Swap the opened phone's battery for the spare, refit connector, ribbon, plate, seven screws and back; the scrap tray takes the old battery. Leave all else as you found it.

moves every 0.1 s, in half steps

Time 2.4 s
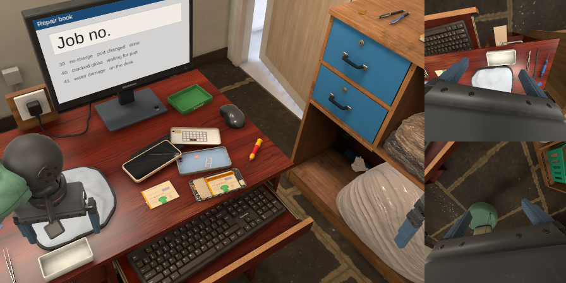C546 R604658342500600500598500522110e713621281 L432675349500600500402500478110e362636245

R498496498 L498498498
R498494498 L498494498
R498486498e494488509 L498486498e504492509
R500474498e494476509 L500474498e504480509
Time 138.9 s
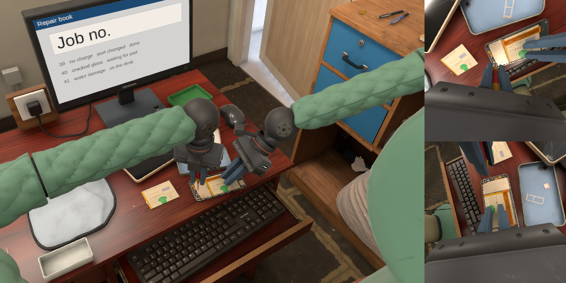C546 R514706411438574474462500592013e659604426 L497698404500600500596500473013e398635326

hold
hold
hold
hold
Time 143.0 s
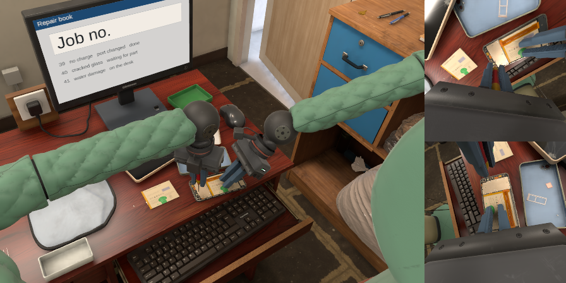C546 R513708411437573474462499592013e658606426 L497700404500600500595500468013e398636326

L498498499
L498496499
hold
hold
hold
L500498497
L500500497
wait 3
L500500500
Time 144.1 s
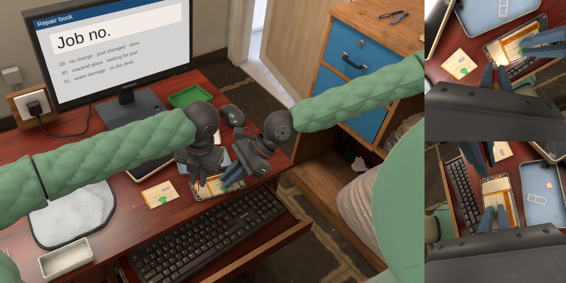C546 R513708411437573474462499592013e658606426 L496700404501600500595500468013e398636326

L500500500500500503500
hold
hold
L498498499500500497500
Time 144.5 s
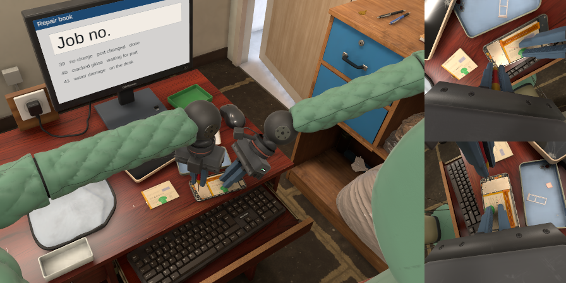C546 R513708411437573474462499592013e658606426 L497700404499600500595501468013e398635327

L497496497501500496500
hold
L500496497
L501498498500500503500
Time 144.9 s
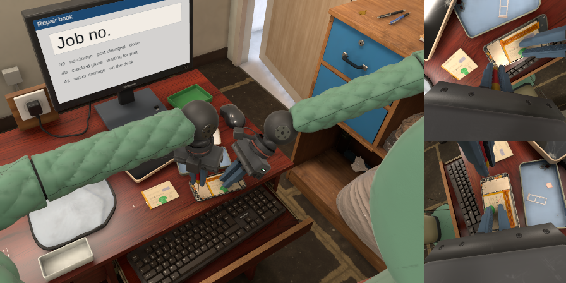C546 R513708411437573474462499592013e658606426 L496700404501600501595499468013e397636326

hold
L501500498
hold
hold
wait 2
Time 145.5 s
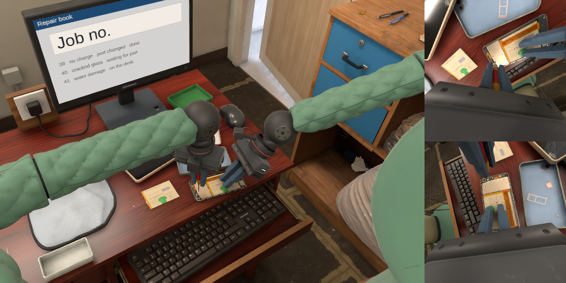C546 R513708411437573474462499592013e658606426 L497700404500600500595500468013e398636326

hold
L498498499
L497496497500500497500
hold
L500496497500500500500
L501498498
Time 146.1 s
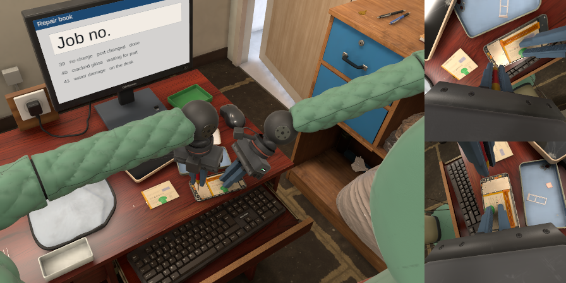C546 R513708411437573474462500592013e658606426 L496700404501600500595499468013e398636326

hold
L500500497
L500500497502500501500
hold
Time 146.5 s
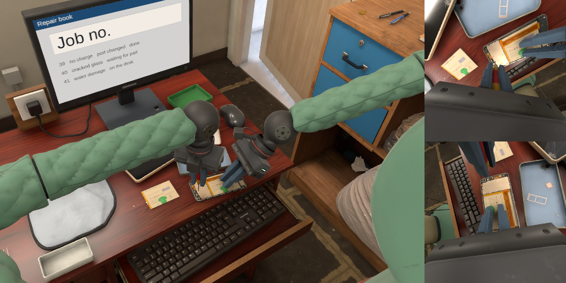C546 R513708411437573474462499592013e658606426 L496700404500600501595500468013e398636326

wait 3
L498498499
L497496497500500497500
hold
L500496497500500500500
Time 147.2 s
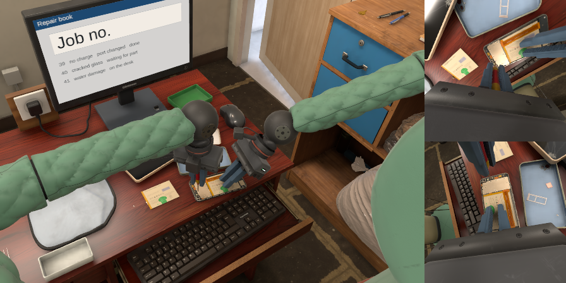C546 R513708411437573474462500592013e658606426 L496700404501600500595499468013e397636325

L501498498
hold
L500500497
L500500497
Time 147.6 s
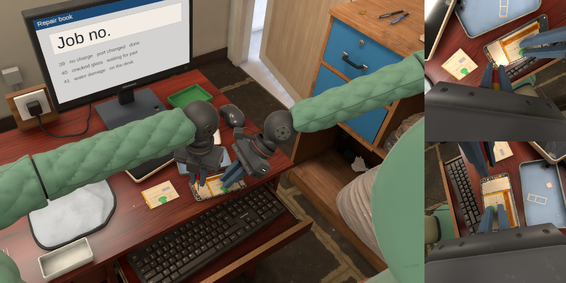C546 R513708411437573474462500592013e658606426 L496700404500600500595500468013e398636326

hold
L500498497499500502500
hold
L500498497500500500500
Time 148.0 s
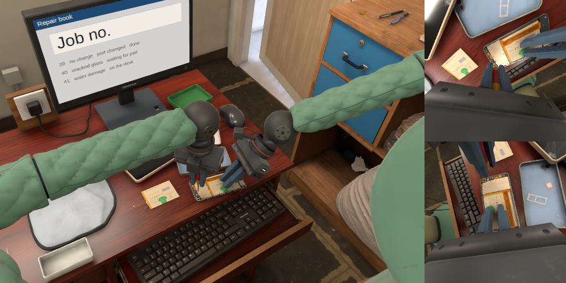C546 R513708411437573474462500592013e658606426 L496700404499600500595501468013e398636326

hold
hold
L500494497
L500492497500500497500
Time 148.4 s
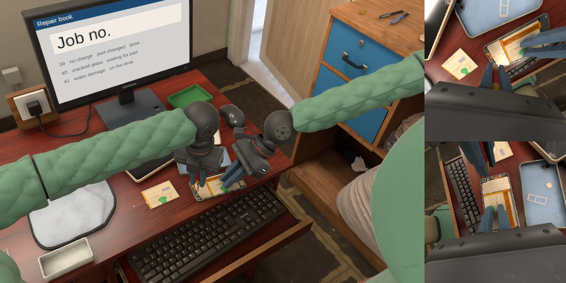C546 R513708411437574474462500592013e658606426 L496700404500600500595500468013e398636326

L501492498
L501492498500500500500
hold
hold
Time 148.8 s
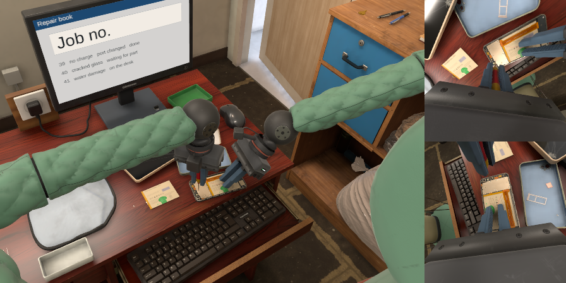C546 R513708411437573474462500592013e658606426 L497699404500600500595500468013e398635326

L500498497
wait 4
L500500497
L498502499
L500504500
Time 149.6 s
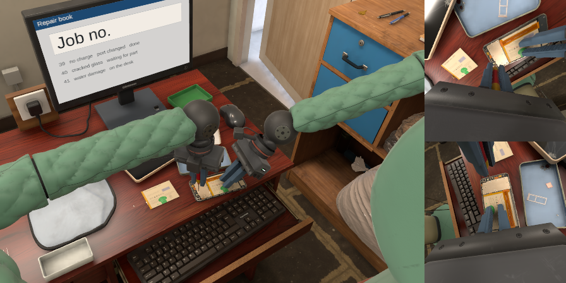C546 R513708411437573474462500592013e658606426 L496699404500600500595500468013e398636326

L501502498502500501500
L500500497
hold
hold
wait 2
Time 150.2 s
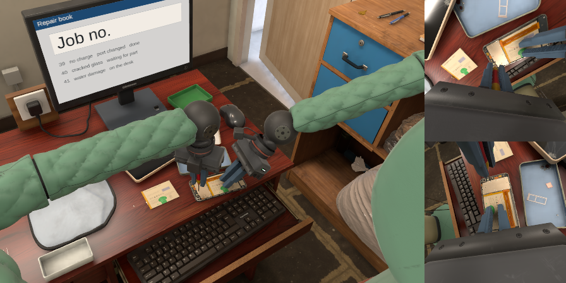C546 R513708411437573474462499592013e658606426 L497700404500600501595500468013e398636326

L498502499500452500500
L498504499500404500500
L500506497501384498500
L500506497501382498500
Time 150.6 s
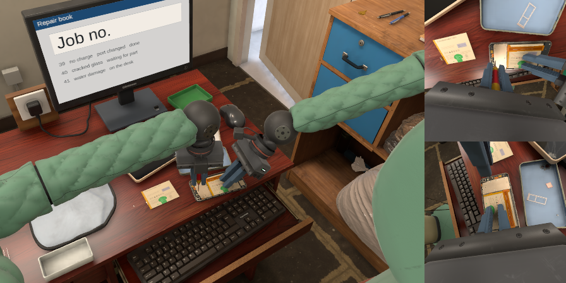C546 R513708411437574474462499592013e658606426 L496700404499600501597500522013e399642324

L500506497501382498500
L500506497500380500500
L500506497500380500500
L500502497500382497500
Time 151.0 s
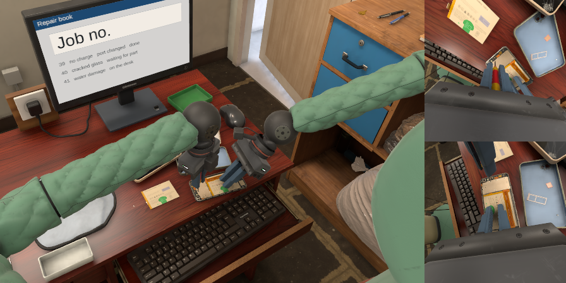C546 R513708411437574474462499592013e658606426 L496700404498600500546500589013e402652322

L501502496500382497500e520552486
L501502496501382498500
L503502497500380500500
L503502497500380497500
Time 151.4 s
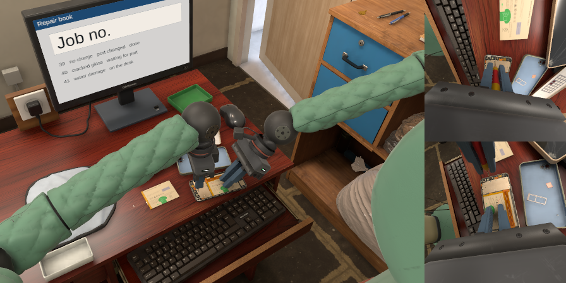C546 R513708411437574474462499592013e658606426 L496700404499600500464499593013e406662318

L503502497500380497500
L503502497500382497500
L503502497500380497500
L503502497500380497500
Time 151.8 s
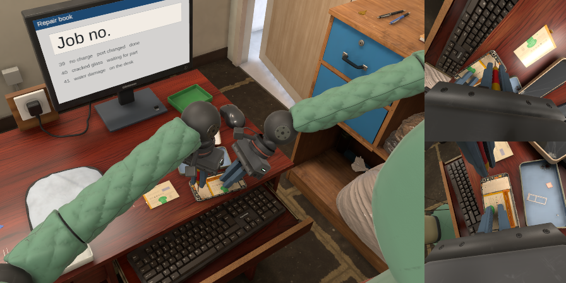C546 R513708411437574474462499592013e658606426 L496700404499600500405499532013e413675315

L503502497501382498500
L503502497501382498500
L501502498501382498500
L503502500500382497500e558556484
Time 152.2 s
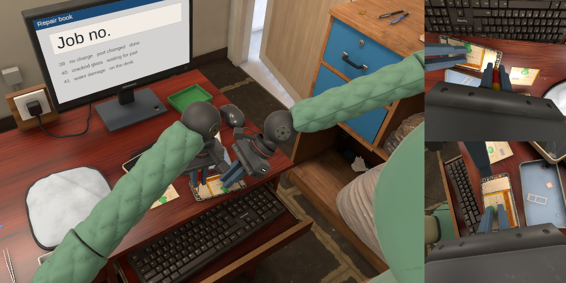C546 R513708411437574474462499592013e658606426 L496700404499600500409499458013e425689311

L503502500503384497500e535534490
L503500500503388497500e515514495
L503492500503428497500e499498504
L503484500e491486511
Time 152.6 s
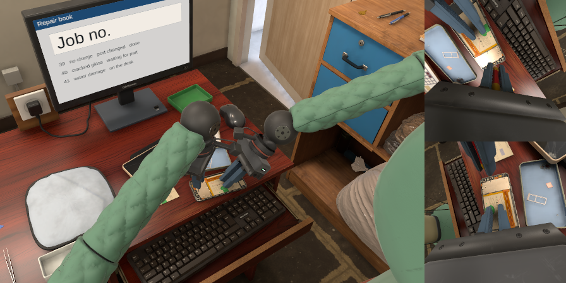C546 R513708411437574474462499592013e658606426 L496700404499600499466499406013e428692310

L501482498501494498500e491486511
hold
hold
hold
hold
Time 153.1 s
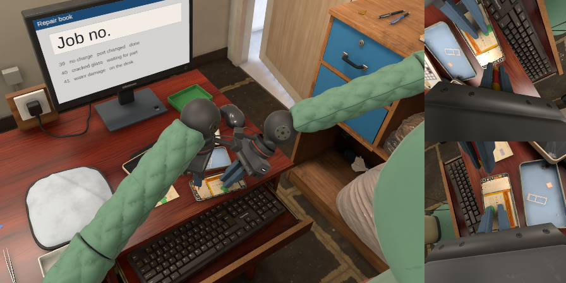C546 R513708411437574474462500592013e658606426 L497698404500600500472500404013e427691310

Le492488506
Le470468514
Le455448519
L500496500e450440521
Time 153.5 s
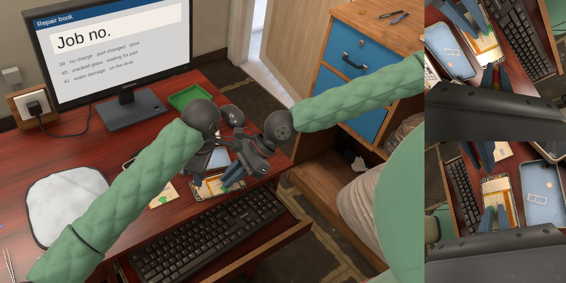C546 R513708411437574474462500592013e658606426 L497698404500600500472500404013e421685312

Le453438520
Le455436522
L500496497e455434522
Le460434521
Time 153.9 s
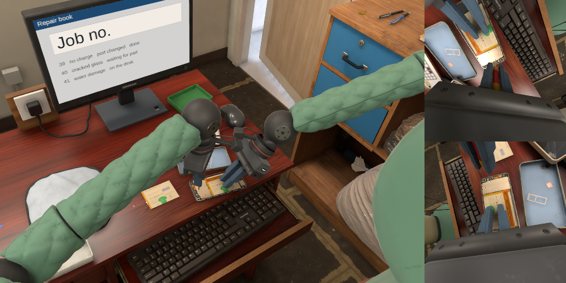C546 R513708411437574474462500592013e658606426 L497698404500600500472500404013e411671316

Le463432521
Le468430522
Le470430522
Le472428523
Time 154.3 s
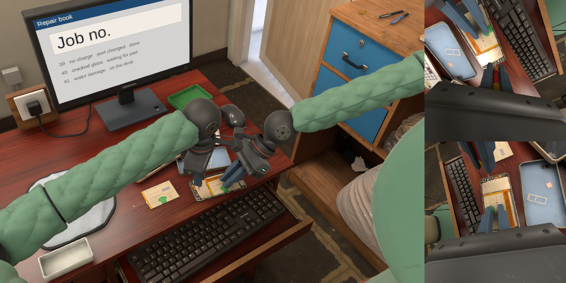C546 R513708411437574474462500592013e658606426 L497698404500600500472500404013e404656321

Le476426524
Le480426523
Le485426524
Le488426524
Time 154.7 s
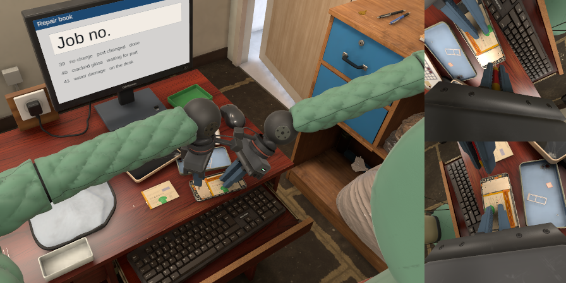C546 R513708411437574474462500592013e658606426 L497698404500600500472500404013e399639325

Le490426523
Le495422524
Le499428523
Le503428524
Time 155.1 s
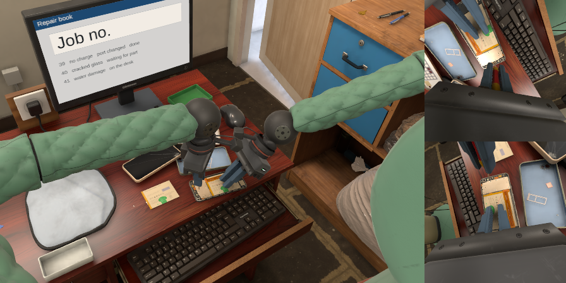C546 R513708411437574474462500592013e658606426 L497698404500600500472500404013e397623330

Le505420525
Le509418526
Le511444520
hold
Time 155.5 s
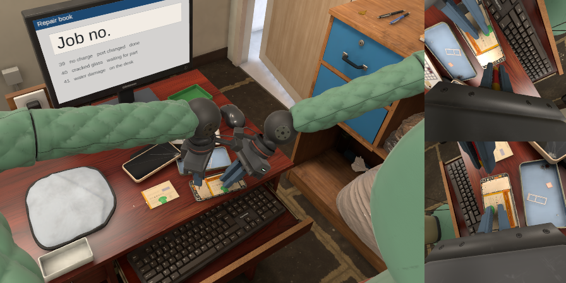C546 R513708411437573474462500592013e658606426 L497698404500600500472500404013e398607334

hold
hold
hold
L500498497
L500498497500502500500
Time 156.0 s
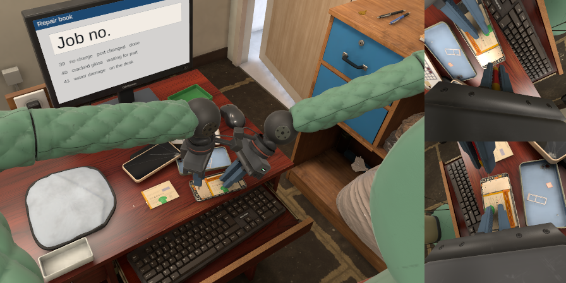C546 R513708411437574474462500592013e658606426 L497698404500600500472500404013e398606334

L500498497501534498500e506498505
L498500496501576498500
L498500496500602500500e506486508
L500500497500612500500
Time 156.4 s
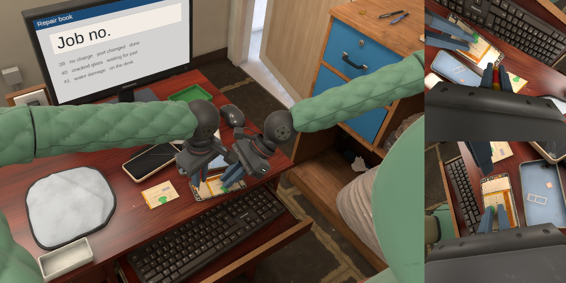C546 R513708411437574474462500592013e658606426 L497698404500600500425500434013e398604335

L500498500500612500500e509488511
L498498499500612500500
L498498499502614501500e506486508
Re485500508 L500500497502612501500
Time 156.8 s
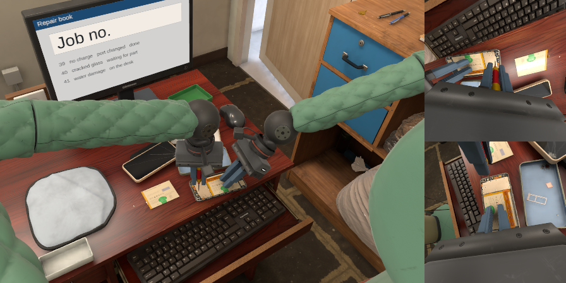C546 R513708411437574474462500592013e658606426 L497699404500600500400500500013e399600336

L500500497500612500500
L500498497500612500500
L498500496500612500500e506492508
L498496499500612500500
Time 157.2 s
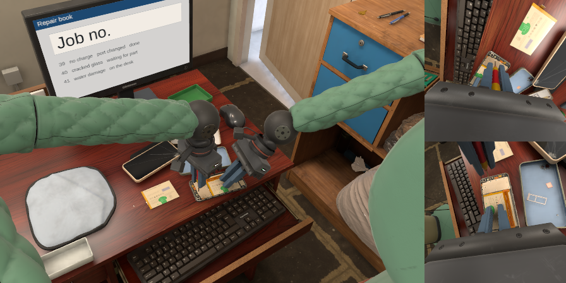C546 R513708411437574474462500592013e658605427 L496699404500600500440500580013e400597337

L500496500500614500500e506494508
L501496498501612498500e509496508
L500498497501614498500
L497498497502614501500e509496508
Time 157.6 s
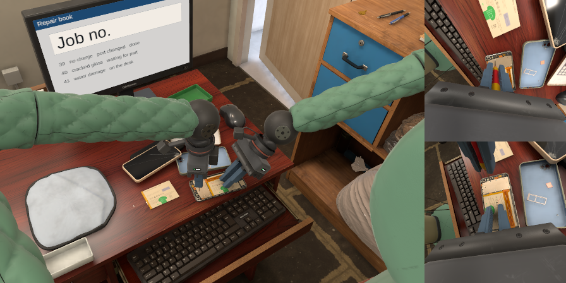C546 R513708411437573474462500592013e657605427 L497699404501600500507500600013e401595338

L497498497502612501500e508492509
Re488508505 L500498497500614500500
L500496500501612498500e509498508
L501500498500610500500
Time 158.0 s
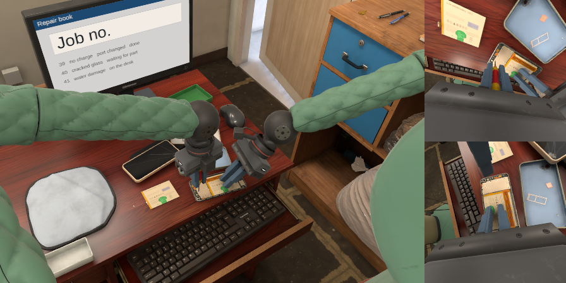C546 R513708411437574474462500592013e658606426 L497699404501600500584500555013e401592338

L500494500502612501500e509494508
L500498497500614500500
L500498497501612498500e508498507
L500496497501582498500
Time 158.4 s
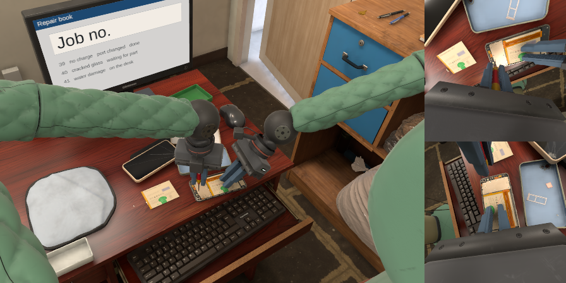C546 R513708411437574474462500592013e658606426 L497699404500600500599500486013e402590339

L500496497500540500500
L500498497500510500500
hold
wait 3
L498500499
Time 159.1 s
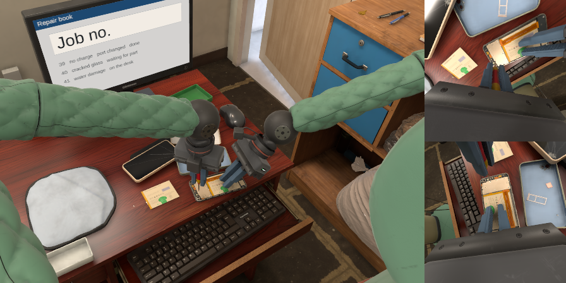C546 R513708411437574474462499592013e658606426 L497699404501600500595500469013e402590339

L500502500
L500502500
L500502497
hold
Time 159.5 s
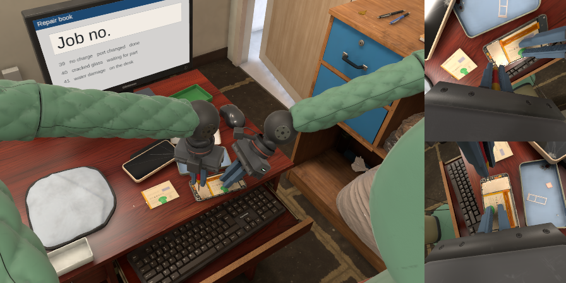C546 R513708411437574474462500592013e658606426 L497700404501600500595500469013e403590339

L500500497
L500502497499502502500
hold
hold
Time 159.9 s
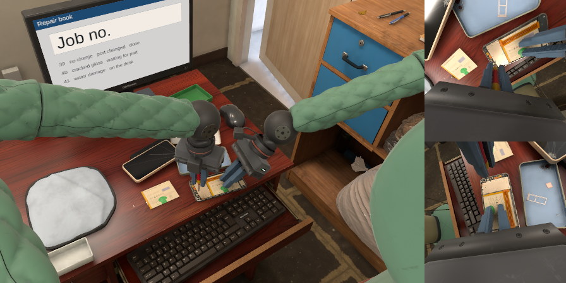C546 R513708411437574474462499592013e658606426 L497700404500600500595500468013e403590340

hold
hold
L498498499501498498500
L498496499
hold
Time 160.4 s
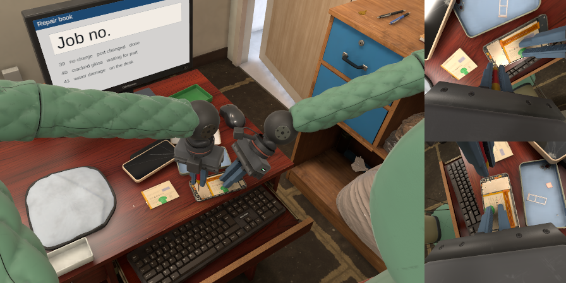C546 R513708411437574474462500592013e658606426 L497700404500600500595500469013e402590339

hold
L500498497
L500500497
hold
hold
L498500499
hold
hold
L500498497
L500496497
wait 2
L498498499
L498500499
L501500498
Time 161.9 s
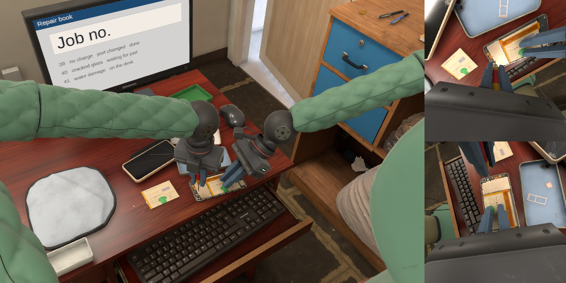C546 R513708411437574474462499592013e658606426 L496700404500600500595500469013e402590339

L501500498
hold
L500500497500500500500
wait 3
L500498497
L498496499
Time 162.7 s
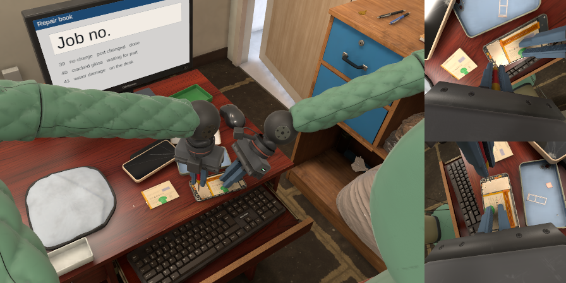C546 R513708411437574474462499592013e658606426 L497700404500600500595500469013e403590339

hold
hold
L500498497
L500500497
hold
L500500497
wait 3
L500498497
L498496499
hold
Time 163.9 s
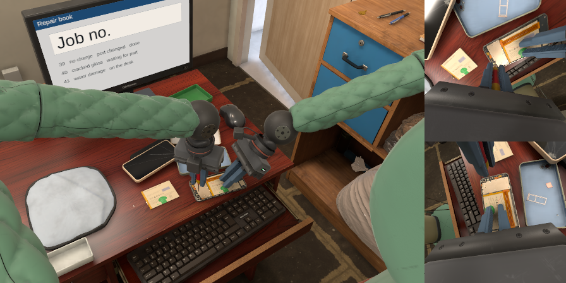C546 R513708411437574474462500592013e658606426 L496700404500600500595500469013e403590339

hold
L501498498
L501500498
hold
L500500497
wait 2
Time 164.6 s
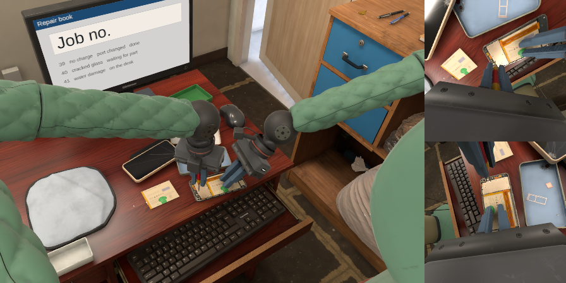C546 R513708411437574474462499592013e658606426 L497700404500600500595500469013e403590339

hold
L498498499
L497496497
L498494496
L501492496
hold
